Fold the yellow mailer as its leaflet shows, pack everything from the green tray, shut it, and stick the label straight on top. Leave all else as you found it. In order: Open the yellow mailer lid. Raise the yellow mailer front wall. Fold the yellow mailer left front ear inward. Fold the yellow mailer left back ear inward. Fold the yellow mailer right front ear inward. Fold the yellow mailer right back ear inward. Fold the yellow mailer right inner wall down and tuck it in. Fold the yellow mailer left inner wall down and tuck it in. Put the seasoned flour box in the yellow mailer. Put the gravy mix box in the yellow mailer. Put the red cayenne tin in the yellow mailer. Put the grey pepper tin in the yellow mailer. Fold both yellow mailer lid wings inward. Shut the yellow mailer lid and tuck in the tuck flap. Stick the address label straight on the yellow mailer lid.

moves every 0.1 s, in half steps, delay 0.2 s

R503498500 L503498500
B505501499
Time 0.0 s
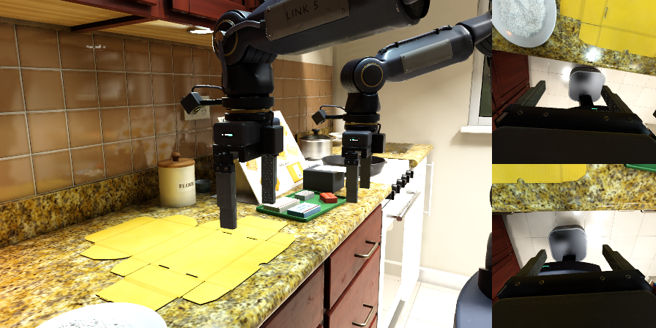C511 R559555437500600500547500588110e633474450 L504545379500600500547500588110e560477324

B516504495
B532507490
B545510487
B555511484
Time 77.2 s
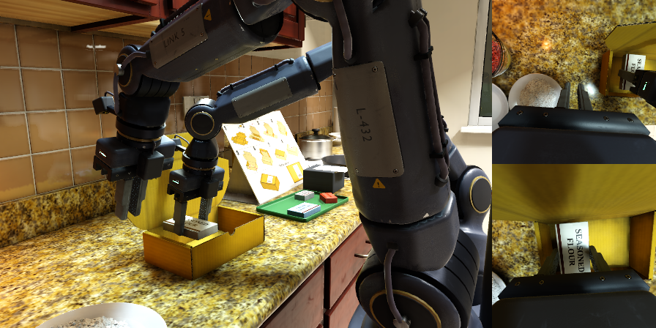C511 R473574438481597515562500579057e556487422 L454551397473594522562500578013e525476332

R503542500500500500510
R503524500500500500509
hold
hold
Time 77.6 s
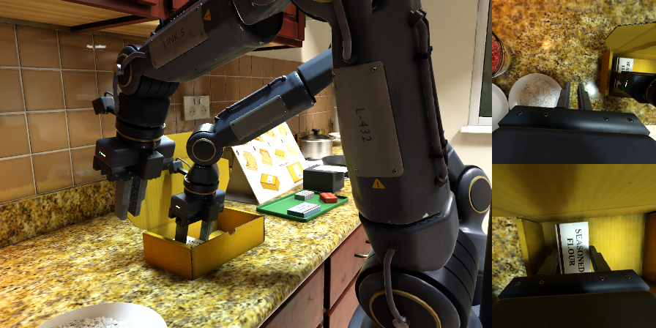C511 R473585438481597515562500579057e552490421 L454551397473594522562500578013e525476332

hold
hold
hold
hold
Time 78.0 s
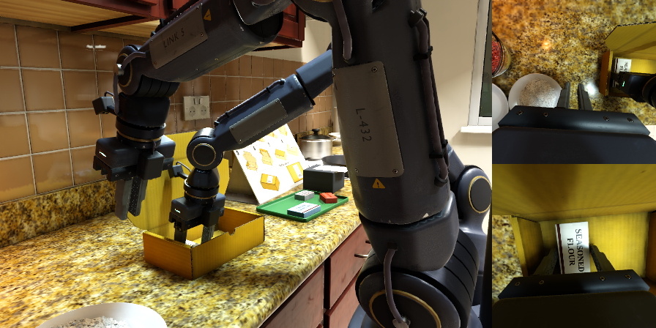C511 R473586438481597515562500579066e552490421 L454551397473594522562500578013e525476332

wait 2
R509454495
R518412491
R528388495
R536398507500498500500
R544426529500486500500
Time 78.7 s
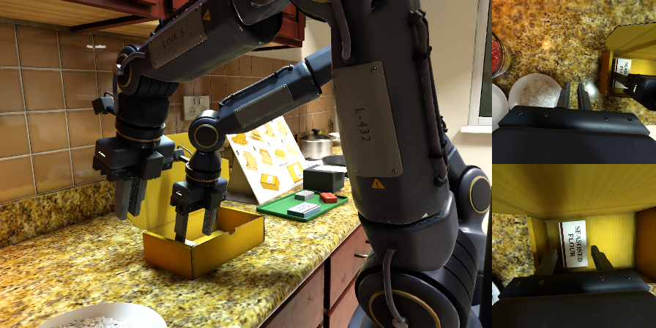C511 R475575437481597515562500579066e556487421 L454551397473594522562500578013e525476332

R551460548500474500500e554466542
R555484559500466500500
R555492562500462500503
R554496560500462500500
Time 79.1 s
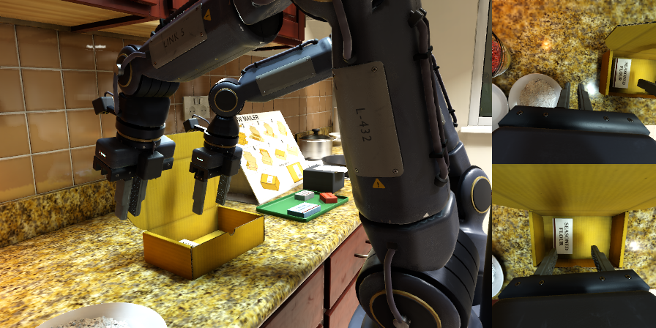C511 R484562443479597512551500586066e568479427 L454551397473594522562500578013e525476332

R554496563500462500500
R554496560500462500500
R555496562501462498500
R554496560501462498500
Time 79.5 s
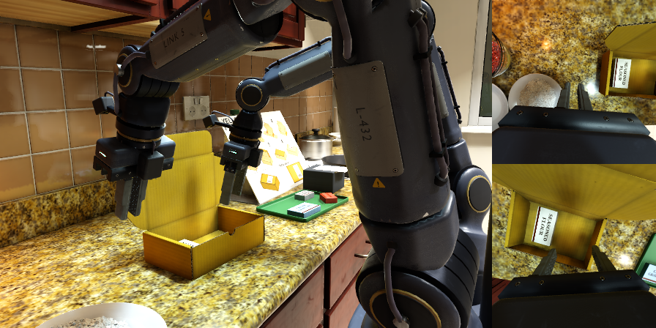C511 R494561456476597506526500596069e579474440 L454551397473594522562500578013e525476332

R552496559500462500500
R554496560500460500500
R554498560500462500500
R554496560500462500500
